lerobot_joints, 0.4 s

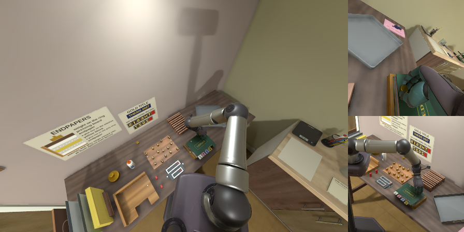R joints 6 82 37 84 85 -71 -27, 547 62 81, 0 -1 -100, 30 -95 1, 15, tips 16 31 124, 21 62 126, 3 59 125, -13 56 122, -28 57 109. Torso joints 896. Base. Camera 16 171 974, 60 14 -79, 22 -97 0
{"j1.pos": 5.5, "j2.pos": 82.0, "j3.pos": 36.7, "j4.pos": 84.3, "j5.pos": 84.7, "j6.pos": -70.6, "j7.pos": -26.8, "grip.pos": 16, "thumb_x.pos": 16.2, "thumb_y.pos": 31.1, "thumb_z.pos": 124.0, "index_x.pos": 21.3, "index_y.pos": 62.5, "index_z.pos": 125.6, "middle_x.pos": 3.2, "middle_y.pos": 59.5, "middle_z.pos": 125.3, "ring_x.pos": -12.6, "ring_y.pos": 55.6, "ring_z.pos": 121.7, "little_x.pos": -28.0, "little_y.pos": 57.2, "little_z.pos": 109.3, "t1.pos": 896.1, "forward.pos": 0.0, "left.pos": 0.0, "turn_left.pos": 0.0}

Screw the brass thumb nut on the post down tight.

{"j1.pos": 4.8, "j2.pos": 85.0, "j3.pos": 39.6, "j4.pos": 75.5, "j5.pos": 95.4, "j6.pos": -77.7, "j7.pos": -20.9, "grip.pos": 0, "thumb_x.pos": 19.7, "thumb_y.pos": 55.2, "thumb_z.pos": 115.0, "index_x.pos": 20.2, "index_y.pos": 45.9, "index_z.pos": 119.3, "middle_x.pos": 4.4, "middle_y.pos": 54.5, "middle_z.pos": 122.2, "ring_x.pos": -12.6, "ring_y.pos": 55.5, "ring_z.pos": 121.7, "little_x.pos": -28.0, "little_y.pos": 57.1, "little_z.pos": 109.3, "t1.pos": 896.0, "forward.pos": 0.0, "left.pos": 0.1, "turn_left.pos": 0.0}
